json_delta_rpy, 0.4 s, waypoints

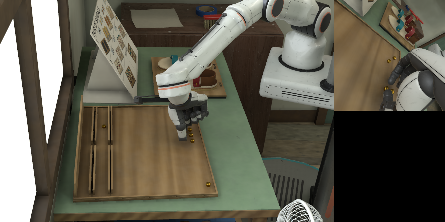R 370 509 16, -20 -3 -98, 13 -99 1, 5, tips 24 48 155, 25 86 157, 9 62 106, -14 57 94, -30 56 85. Base. Camera 86 1765 923, 23 -81 -54, -96 -29 4

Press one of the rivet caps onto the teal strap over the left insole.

{"arm": {"position": {"x": 0.2, "y": 0.4, "z": -6.0}, "rotation": {"roll": 0.2, "pitch": -0.1, "yaw": 0.0}, "grip": 0.02, "thumb": {"thumb_x": 0.0, "thumb_y": 1.6, "thumb_z": 0.0}, "index": {"index_x": -0.1, "index_y": -2.0, "index_z": 0.0}, "middle": {"middle_x": 0.0, "middle_y": 0.0, "middle_z": 0.1}, "ring": {"ring_x": -0.1, "ring_y": 0.1, "ring_z": 0.1}, "little": {"little_x": 1.0, "little_y": 0.0, "little_z": -0.7}}}
